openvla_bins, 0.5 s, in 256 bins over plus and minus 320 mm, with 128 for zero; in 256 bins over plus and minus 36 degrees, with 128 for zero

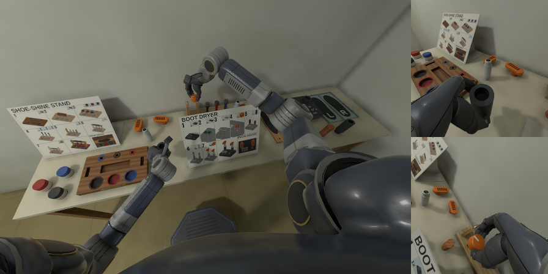R -53 -195 664, 0 56 83, -67 -61 42, 27, tips 15 26 124, 23 68 125, 6 68 125, -10 43 56, -22 41 51. L -217 73 713, 17 0 98, 95 25 -17, 41, tips 15 -18 124, 24 -73 125, 6 -74 125, -10 -40 57, -22 -41 52. Base. Camera 743, 0 -56 -83

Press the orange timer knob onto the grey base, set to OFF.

128 128 128 128 128 128 33 128 128 128 128 128 128 128 128 128 128 128 128 128 128 128 130 92 105 128 132 134 69 128 128 128 128 128 128 128 128 128 128 128 128 128 128 128 128 128 128
